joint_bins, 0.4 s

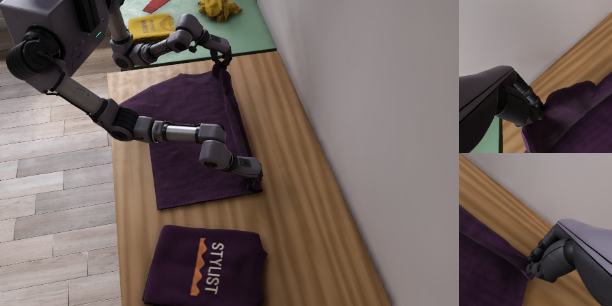R joints 34 -12 63 11 -57 -30, 679 -93 57, 13 8 -99, 85 51 15, 0, tips 15 35 125, 21 49 125, 5 50 126, -11 46 122, -28 48 110. L joints -6 8 132 -10 -84 23, 424 340 154, 13 5 -99, -92 -37 -14, 0, tips 14 -38 125, 21 -51 126, 5 -49 126, -11 -47 122, -28 -48 110. Torso joints 479. Base. Camera 951 -1091 1370, -22 62 -75, 94 33 0

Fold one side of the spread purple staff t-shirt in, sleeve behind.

125 129 130 133 133 125 0 128 128 128 128 128 128 128 128 128 128 128 128 128 128 128 116 121 134 123 140 123 0 128 128 128 128 128 128 128 128 128 128 128 128 128 128 128 128 128 128 128
